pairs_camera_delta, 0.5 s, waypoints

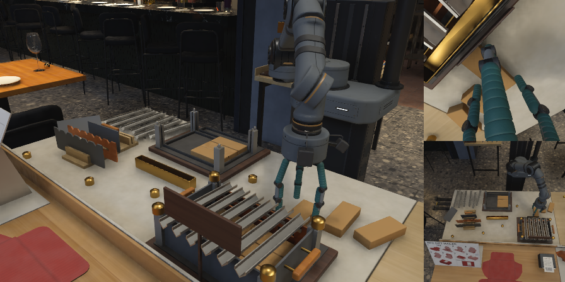R 208 157 871, 0 91 41, -74 -28 61, 83. Base. Camera 544, 0 -91 -41

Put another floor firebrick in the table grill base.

position x=+1 y=+14 z=+6 rotation rx=-0.5 ry=-0.3 rz=-0.2 | base forward=+0 left=+0 turn_left=+0.0
